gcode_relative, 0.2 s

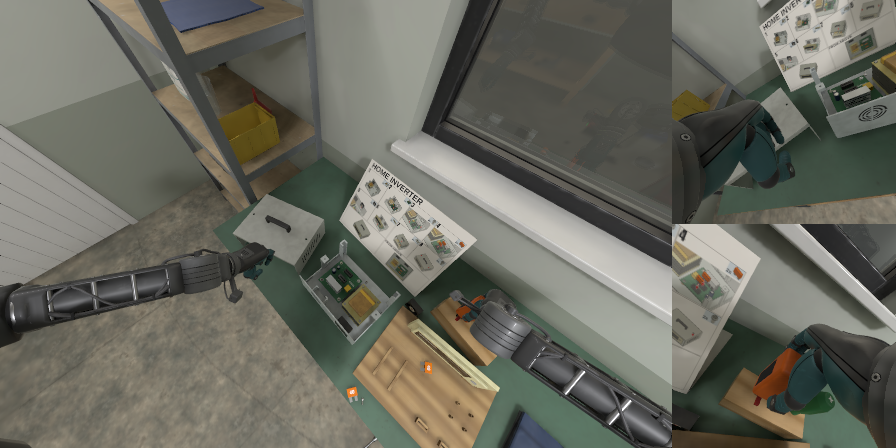R 418 -338 185, 1 -3 -100, 70 -71 3, 63, tips 15 8 124, 21 85 125, 4 85 126, -12 86 121. L 416 276 172, 0 1 -100, -94 35 0, 6, tips 18 -32 106, 18 -62 108, 7 -43 74, -10 -40 66. Base. Head 11 59. Camera 227 14 827, 51 10 -86, 20 -98 0

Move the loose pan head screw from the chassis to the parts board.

T1 G91 G1 X0.0 Y-0.6 Z16.4 A0.0 B0.0 C0.0 S62.6
T2 G91 G1 X0.0 Y0.0 Z0.0 A0.0 B0.0 C0.0 S6.0
